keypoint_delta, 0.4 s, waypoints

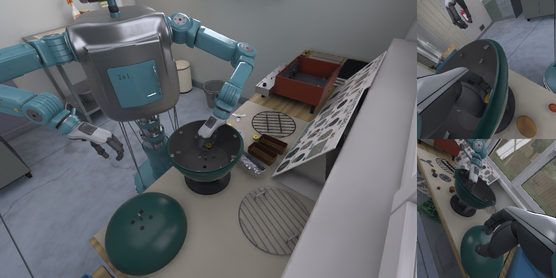R -339 490 461, 10 99 -2, 98 -10 -20, 33, tips 15 23 124, 23 71 125, 7 71 125. L -30 592 596, 2 100 6, 75 -5 66, 23, tips 15 -27 124, 24 -63 126, 6 -68 125. Base. Camera 1492, -4 68 73, 100 5 0

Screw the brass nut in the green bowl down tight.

R500500500505499499496500501t500500500i500500500m500500500 L501501500484500484513498516t501476492i498513496m500513495 B500500500
